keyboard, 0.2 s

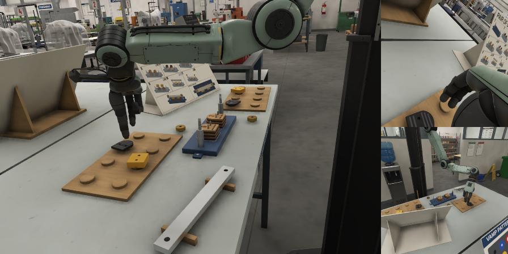R -201 289 753, 0 100 0, -10 0 99, 70, tips 19 12 149, 31 101 150, 8 101 149, -13 48 80. Base. Camera 368, -3 38 93, 100 7 0

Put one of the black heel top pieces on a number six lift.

> a8 f12 s4 e5
